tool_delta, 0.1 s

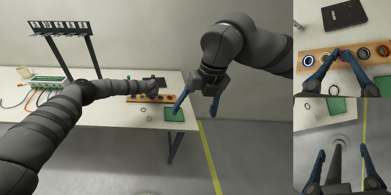R 174 331 275, 0 100 0, 100 0 -7, 124. L 31 591 652, 5 79 62, 94 18 -30, 20. Camera 1431, 0 69 73, 100 0 0

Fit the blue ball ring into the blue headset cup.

R500500500 L501504497492500494501
